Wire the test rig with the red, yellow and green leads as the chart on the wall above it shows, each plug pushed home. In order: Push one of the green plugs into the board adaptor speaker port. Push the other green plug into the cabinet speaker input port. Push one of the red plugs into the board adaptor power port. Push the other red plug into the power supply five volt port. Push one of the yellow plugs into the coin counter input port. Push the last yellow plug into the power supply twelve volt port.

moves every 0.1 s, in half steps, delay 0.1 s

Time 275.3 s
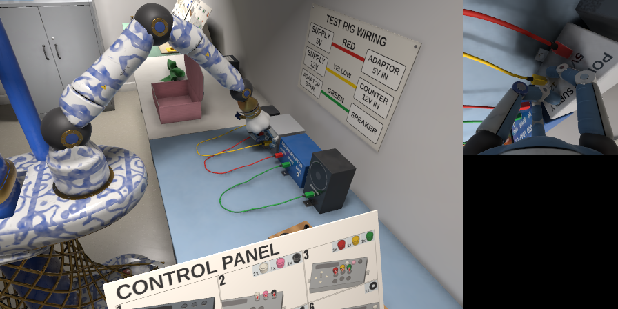C537 R538657480545588515584452527031t500524614i521506641m476503641e452550446

R473508486t500500501i504503496
R470510487i500498502m502503502
R481506492i495496504m504505504
Ri492496504m505505504
Ri495499504m504503503
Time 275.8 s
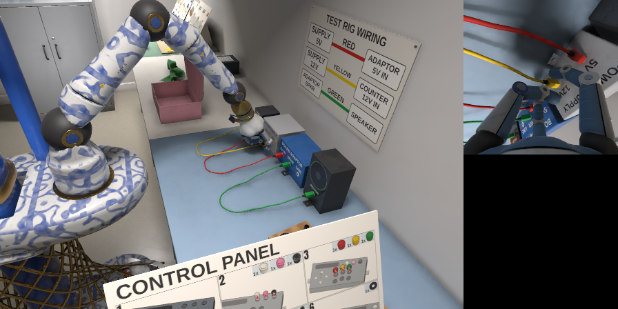C537 R532659477545588515584453527031t500524614i521510642m478507644e450547445

R500500500i499501504m503502502
R492502497
R482502495500498500500
R485502494
Ri499500500
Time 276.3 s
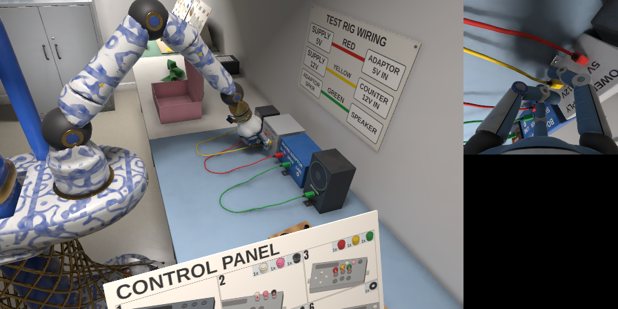C537 R530659476545588515584453528028t500524614i519510646m481510647e449546445

hold
hold
Ri497498500m504499500
Ri486492498m514492497
hold
Rm510494498
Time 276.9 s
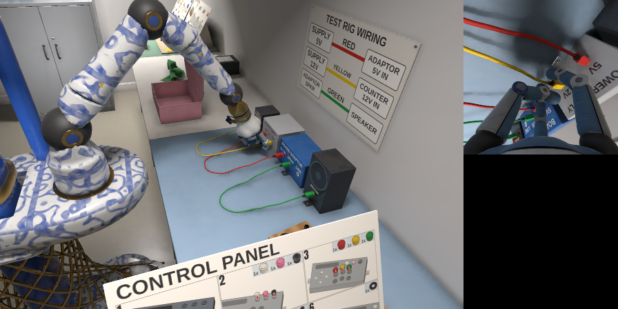C537 R529659476545588515584453528021t500524614i514508646m486508646e449546445

hold
Ri497499499
hold
hold
Rt500500499
